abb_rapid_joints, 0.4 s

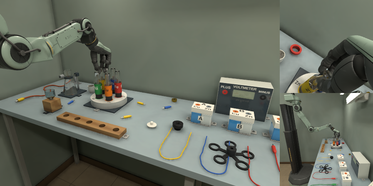R joints -11 23 83 -4 -68 7, 730 129 177, 3 1 -100, 100 7 3, 14, tips 19 37 149, 32 69 150, 9 71 150, -13 52 68. Torso joints 787. Base. Camera 20 -583 427, 78 51 -37, 54 -84 -1
MoveAbsJ [-10.5,23.0,83.4,-3.7,-68.0,6.8], vmax, fine, tool0;
g_MoveTo 14.3;
Set_thumb [19.4,36.9,148.6];
Set_index [32.0,69.3,150.4];
Set_middle [8.7,71.3,149.7];
Set_ring [-13.4,52.1,67.8];
Set_torso [787.2];
Set_base [0.0,0.0,0.0];

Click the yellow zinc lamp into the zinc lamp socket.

MoveAbsJ [-10.6,22.9,81.3,-3.8,-66.0,7.0], vmax, fine, tool0;
g_MoveTo 0.0;
Set_thumb [24.9,68.8,136.6];
Set_index [27.8,51.7,143.5];
Set_middle [7.3,56.7,143.0];
Set_ring [-13.3,51.5,67.7];
Set_base [-0.1,0.0,0.0];
